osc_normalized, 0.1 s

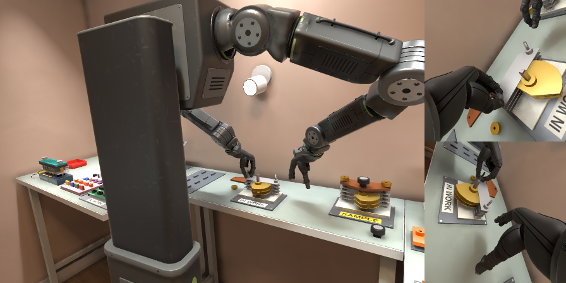R 363 -249 93, 0 0 -100, 74 67 0, 81, tips 13 -10 104, 20 87 105, 5 89 105, -8 34 55, -17 33 50. L 409 -43 79, 0 0 -100, -86 51 0, 7, tips 13 -30 104, 20 -50 106, 5 -50 106, -9 -36 47, -18 -35 43. Base. Camera -497 -403 425, 85 48 -20, 47 -88 -8

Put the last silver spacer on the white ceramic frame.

[0.061, 0.041, 0.026, 0.000, 0.000, -0.042, -1.00, 0.000, 0.000, 0.000, 0.000, 0.000, 0.000, 0.000, 0.000, 0.000, 0.000, 0.000, 0.000, 0.000, 0.000, 0.000, -0.006, 0.000, 0.050, 0.000, 0.000, 0.000, 0.78, 0.000, 0.000, 0.000, 0.000, 0.000, 0.000, 0.000, 0.000, 0.000, 0.000, 0.000, 0.000, 0.000, 0.000, 0.000, 0.000, 0.000, 0.000]
